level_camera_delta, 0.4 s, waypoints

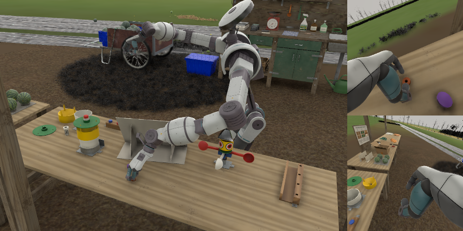R -333 631 2274, -23 93 -29, -78 0 63, 20, tips 24 30 133, 25 87 135, 8 54 93. L -207 1063 1354, -21 97 11, 42 -1 91, 22, tips 24 -29 133, 25 -88 135, 8 -54 93. Base. Camera 1085, 1 45 89, 100 -1 0

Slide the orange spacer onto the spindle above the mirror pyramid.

R500500500500500500501t500500500i500500500m500500499 L499528501500500500501t500500500i500500500m500500500 B500500500
